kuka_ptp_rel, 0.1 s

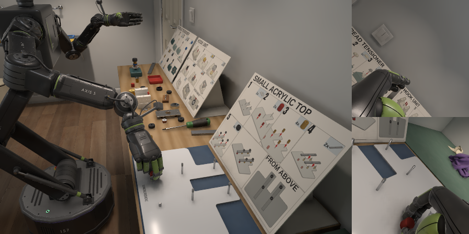R joints 46 79 -65 71 46 -55 81, 428 -699 27, 3 -5 -100, 35 -94 6, 10, tips 15 35 124, 24 60 126, 6 60 125, -10 43 56, -22 41 51. L joints 12 44 3 135 -135 39 -76, 473 183 367, 44 -90 7, -90 -44 -4, 96, tips 15 12 123, 21 -106 124, 4 -106 125, -13 -107 122, -28 -104 102. Torso joints 407. Base. Camera 347 -1309 544, 21 86 -47, 97 -24 0

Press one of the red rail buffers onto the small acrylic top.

R: GRIP(0.0)
R: SET_thumb({thumb_x -2.7, thumb_y -14.1, thumb_z 8.7})
R: SET_index({index_x 2.4, index_y 8.9, index_z 4.9})
R: SET_middle({middle_x 0.8, middle_y 7.7, middle_z 4.6})
